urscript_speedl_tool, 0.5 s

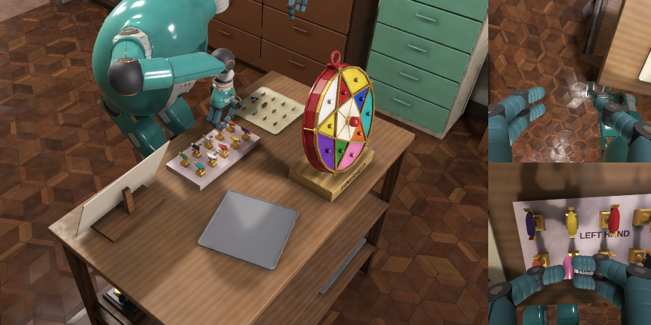R -46 1008 1247, 1 100 0, -63 1 -77, 7, tips 0 -14 130, 12 10 131, -12 11 131. L 211 879 1766, 0 100 -1, -48 -1 -88, 60, tips 0 39 145, 12 -38 146, -12 -38 146. Base. Camera 1090, 1 68 73, 100 -2 0

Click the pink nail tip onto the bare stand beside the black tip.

speedl(in_tool([-0.029, 0.107, 0.023, 0.00, 0.00, 0.00]), a=5) # right
rq_move(255) # right
set_thumb([0.000, 0.000, 0.000]) # right
set_index([0.000, 0.000, 0.000]) # right
set_middle([0.000, 0.000, 0.000]) # right
speedl(in_tool([0.000, 0.000, 0.000, 0.00, 0.00, 0.00]), a=5) # left
rq_move(134) # left
set_thumb([0.000, 0.000, 0.000]) # left
set_index([0.000, 0.000, 0.000]) # left
set_middle([0.000, 0.000, 0.000]) # left
set_base([0.000, 0.000, 0.000])
